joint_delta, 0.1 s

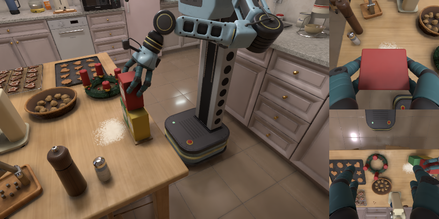R joints 119 -2 -99 58 120 -98 -30, 485 49 426, 0 0 -100, 0 100 0, 112, tips 19 -66 131, 19 66 131, -19 66 131, -19 -66 131. L joints 22 60 -24 110 -134 68 -59, 557 341 199, 59 -1 -81, -1 -100 0, 66, tips 19 41 131, 19 -42 131, -19 -41 131, -19 41 131. Torso joints 726. Camera 689 881 510, -34 -72 -61, -90 44 -3

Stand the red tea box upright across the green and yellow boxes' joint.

L495498497496495492500485t500493500i500512499m500512499r500489499
